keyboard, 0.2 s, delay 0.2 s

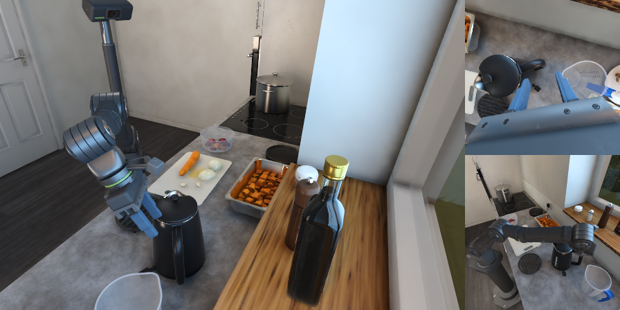R -160 456 472, 43 90 -1, 9 -6 -99, 52. Camera 715, 2 51 86, 100 -3 0

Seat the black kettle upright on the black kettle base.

> a1 f2 s1 q1
